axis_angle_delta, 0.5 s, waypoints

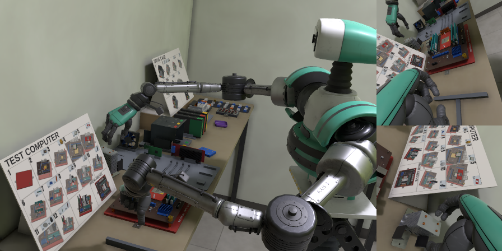R 687 -273 984, 25 -19 -95, 64 77 1, 49, tips 15 15 124, 23 79 125, 6 79 125, -10 40 66, -21 39 60. L 526 194 967, 0 0 -100, -18 98 0, 8, tips 18 -30 107, 18 -64 108, 7 -44 74, -10 -41 66, -22 -39 60. Base. Camera 435 1057 1565, -1 -94 -35, -99 -3 10

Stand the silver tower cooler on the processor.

right position: 2.9 0.8 -2.3; rotation: -0.07 -0.19 0.98 9.8; gripper: 5.0; thumb: 0.0 -0.1 0.0; index: 0.0 0.1 0.0; middle: 0.0 0.1 0.0; ring: 0.0 0.0 0.0; little: 0.0 0.0 0.0
left position: 0.0 0.0 0.0; rotation: -0.88 0.47 -0.08 0.1; gripper: 0.8; thumb: 0.1 0.0 -0.1; index: 0.0 0.0 0.0; middle: 0.0 0.0 0.0; little: 0.0 -0.1 0.0
base: 0.0 0.0 0.0
